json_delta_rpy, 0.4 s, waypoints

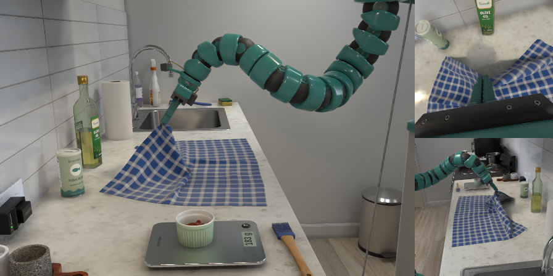R 560 -624 1073, 39 -38 -83, -70 -71 -1, 2. Camera 1352 334 1327, -69 -68 -25, -70 72 -2

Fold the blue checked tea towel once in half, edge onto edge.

{"arm": {"position": {"x": -58.2, "y": 58.2, "z": -3.3}, "rotation": {"roll": 1.2, "pitch": 1.9, "yaw": -0.2}, "grip": 0.00}}
